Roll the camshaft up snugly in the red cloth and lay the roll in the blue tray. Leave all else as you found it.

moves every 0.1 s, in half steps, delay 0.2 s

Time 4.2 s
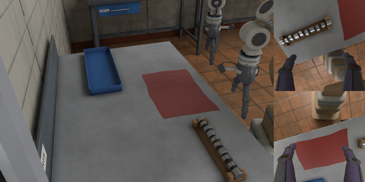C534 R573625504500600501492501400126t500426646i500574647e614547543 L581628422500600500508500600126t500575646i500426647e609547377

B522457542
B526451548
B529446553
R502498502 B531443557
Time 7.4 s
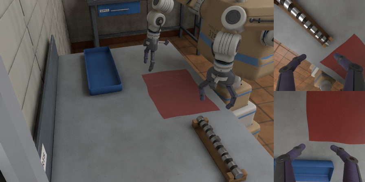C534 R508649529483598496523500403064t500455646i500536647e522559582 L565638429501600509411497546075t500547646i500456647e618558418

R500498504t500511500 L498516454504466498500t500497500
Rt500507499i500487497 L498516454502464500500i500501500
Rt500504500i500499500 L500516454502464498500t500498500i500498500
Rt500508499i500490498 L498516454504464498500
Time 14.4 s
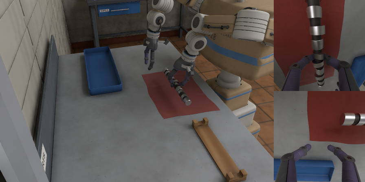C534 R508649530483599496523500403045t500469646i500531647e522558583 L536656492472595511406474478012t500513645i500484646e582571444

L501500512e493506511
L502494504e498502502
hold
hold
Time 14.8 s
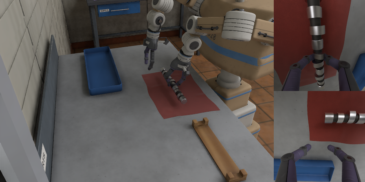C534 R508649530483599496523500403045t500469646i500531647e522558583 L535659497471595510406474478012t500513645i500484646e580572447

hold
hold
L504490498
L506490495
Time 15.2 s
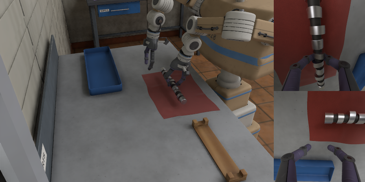C534 R508649530483599496523500403045t500469646i500531647e522558583 L534659497471595511406474478012t500513645i500484646e580572447

hold
hold
L502492500
hold
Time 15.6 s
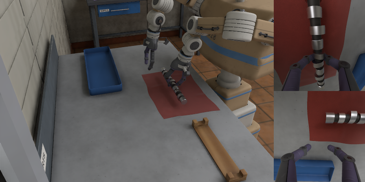C534 R508649530483599496523500403045t500469646i500531647e522558583 L535659497471595511406474478012t500513645i500484646e580572446

L502496500
L498502500500498500500
L496508500500496500500
L494512501500494500500
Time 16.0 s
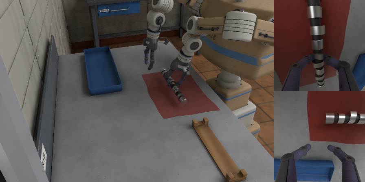C534 R508649530483599496523500403045t500469646i500531647e522558583 L534660497471595511406474478012t500513645i500484646e580573447

L496512500t500473485i500543470
L500506500
hold
hold
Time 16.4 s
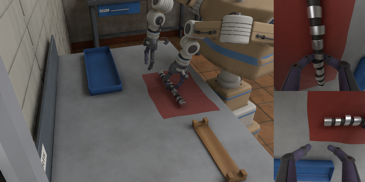C534 R508649530483599496523500403045t500469646i500531647e522558583 L533664497471595510407474475012t500513645i500484646e578576448

L504492500
hold
hold
R500506500 L502496500t500485494i500525488
R498514500 Lt500501500i500501500
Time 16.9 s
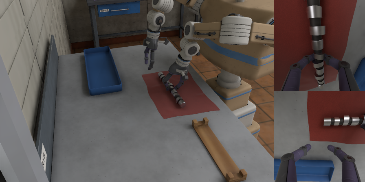C534 R508649530483599496523500403045t500469646i500531647e522558583 L533664497471595510407474475012t500513645i500484646e578576448

R494524501 L502494500t500502500i500498500
R492532499 L502494500t500504500i500497500
R494526499 L502494500t500511500i500491499
R496518500 L504492500t500518500i500486499
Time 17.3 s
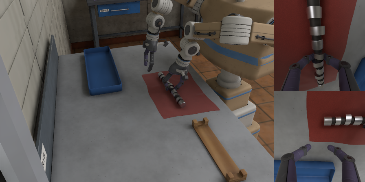C534 R506654530483599496523500403045t500469646i500531647e520562582 L533664497471595510407474475018t500515645i500481647e578576448

Lt500513500i500485499
L504494500t500506501
L502486500i500499500
L502476498500500498500i500503501
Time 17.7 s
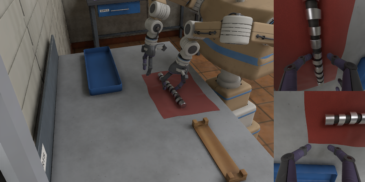C534 R505657530483599496523500403045t500469646i500531647e520564581 L533663497471595510407474475048t500532645i500467646e579575447

L499462494501500494500
L499454490503498494500
L496460482503488494500
L496474476505478493500
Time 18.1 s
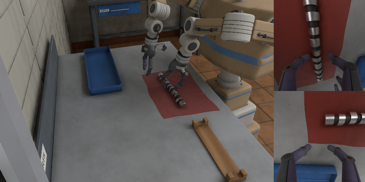C534 R505657530483599496523500403045t500469646i500531647e520564581 L532657496473596511406477474047t500532646i500468647e580571446

L495486472506470495500
L493494471504466498500e505498491
L493496471504464498500
L495496470504464498500
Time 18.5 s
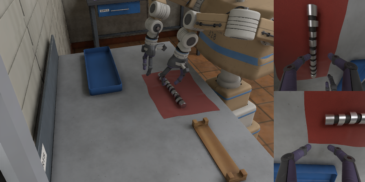C534 R505657529483599496523500403045t500469646i500531647e520564581 L531653490475596510412482457047t500532646i500469647e582570444

L495496470504464498500
L493496469504462498500
L493496471506464497500
L493496471504464498500
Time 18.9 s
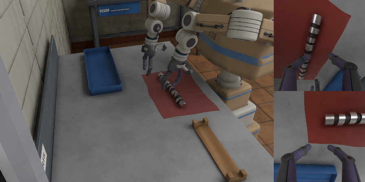C534 R505657529483599496523500403045t500469646i500531647e520564581 L529652483475597506427485434047t500532646i500469647e583571442

L495496470504464498500
L495496472504464498500
L493498473504464498500e500500500
L493498471504464498500e502490504
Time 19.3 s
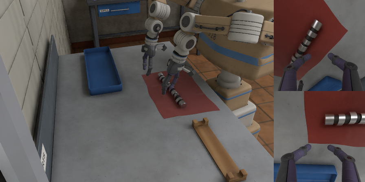C534 R505657529483599496523500403045t500469646i500531647e520564581 L527652476476597503448489415047t500532646i500469647e583572441

L495498470504464498500e500494504
L495500470504464498500e498504500
L495506472504464498500e496512498
L495508472504464498500e494514501
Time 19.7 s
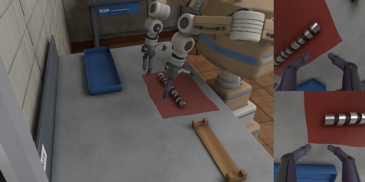C534 R505657529483598496523500403045t500469646i500531647e520564581 L525653470478598500473493404047t500532646i500469647e584571441

L493510473504464498500
L495510472504464498500
L496510474504466498500e496508502
L496508476504468500500e497500506
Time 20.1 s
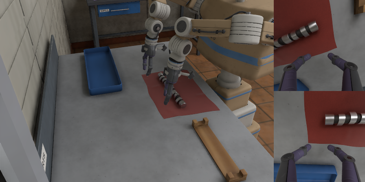C534 R505657529483598496523500403045t500469646i500531647e520564581 L524655463481598497500497400047t500532646i500469647e583574440

L498504484504476500500
L499502490502484500500
L501502494
hold
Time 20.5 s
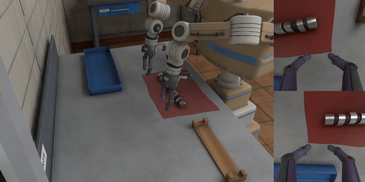C534 R505657529483598496523500403045t500469646i500531647e520564581 L523657459482598496521500402047t500532646i500469647e583574441

hold
L502496502
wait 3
R504498500
hold
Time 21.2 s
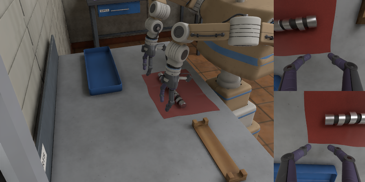C534 R505657529483599496523500403045t500469646i500531647e520564581 L522657458483598496523500403047t500532646i500469647e583574441

hold
hold
R502504500 L502504500500496500500
R502514500 L502514500500494500500
R502522500 L502524500500492498500
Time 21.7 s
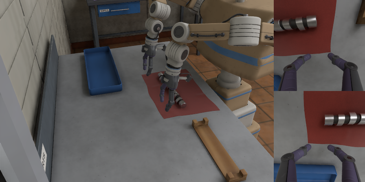C534 R506658529483598496523500403045t500469646i500531647e519564581 L522657458483598496523500403047t500532646i500469647e582575441

R502526500 L502528500500490498500
R502524502 L502524500500492500500
R502518502 L502516502
R504510502 L502510502
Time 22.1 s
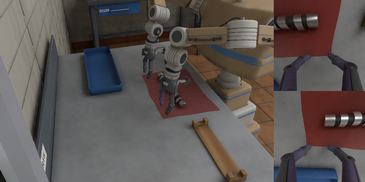C534 R506663529483599496523500403045t500469646i500531647e518568580 L522663458484599495530500404047t500532646i500469647e581579441

R502504502 L502504500
L502500500
hold
hold
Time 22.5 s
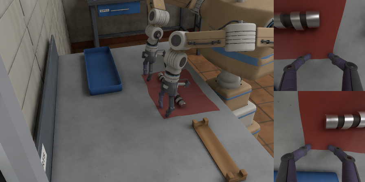C534 R506665529483599496523500403045t500469646i500531646e518569579 L522665458484599495530500405046t500532646i500469647e581580441

R502500500t500504500i500495500 L502500502t500494500i500505500
R502500498 L502500504
R504500496t500504500 L501500506t500494500i500505500
R503500494t500504500i500495500 L501500508t500494500i500505500
R503500494t500504500i500495500 L501500508t500494500i500505500
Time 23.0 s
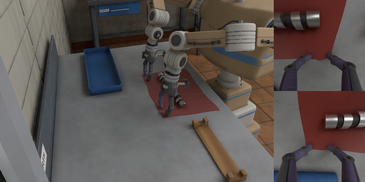C534 R506665528483598496523500403038t500473646i500528646e518569579 L522665458484599495530500405038t500527646i500472647e580580442

R504500496t500504500i500496500 L501500508t500494500i500505500
R504500496t500504500i500496500 L501500510t500494500i500505500
R503500494t500504500i500496500 L501500510t500494500i500505500
R503500494t500504500i500496500 L501500508t500494500i500505500
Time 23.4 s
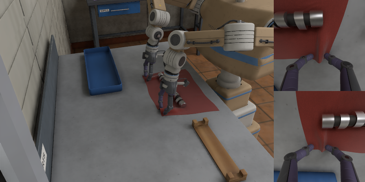C534 R506665527483598496523500403028t500477646i500522646e518570577 L521665460484599495530500405026t500520646i500477647e580580443

R503500494t500504501i500496501 L501500508t500494500i500505500
R503500494t500504501i500496501 L501500508t500494500i500505500
R505500493t500504500i500496500 L501500510t500494500i500505500
R505500493500500500500t500505500i500495500 L501500510t500494500i500505500
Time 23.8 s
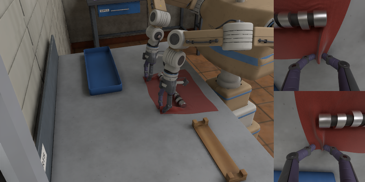C534 R506665525483598496523500403018t500482646i500517647e519570576 L521665461484599494530500405013t500513647i500483647e579580444

R505500493t500505500i500495500 L501502508t500494500i500505500
Rt500505500i500495500 L501502508t500494500i500505500
R504500496t500505500i500495500 L501500508t500494500i500505500
R504500496t500505500i500495500 L501502508t500495499i500506499
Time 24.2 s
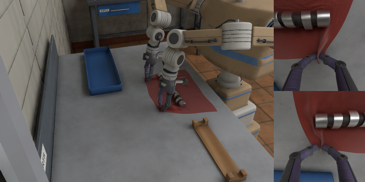C534 R507665524483598496523500403007t500488646i500512647e519570574 L520665462484598494530500405001t500506647i500488647e578580445

R504500496t500504500i500495500 Li500507499
Rt500505500i500495500 L503502506t500492496i500510496
Rt500501500i500494500 Lt500480489i500527485
Rt500507497i500490496 Lt500469480i500541471
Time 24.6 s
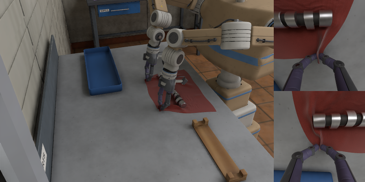C534 R507665523483598496523500403001t500491647i500509647e520570574 L520665463484599494530500405000t500505647i500489648e578580446

Rt500520489i500472483 Lt500466476i500545465
Rt500531480i500459469
Rt500533478i500455464
R502498502 L502498502i500546466
R502494502e504494496 L504490502
R502480502 L508474501
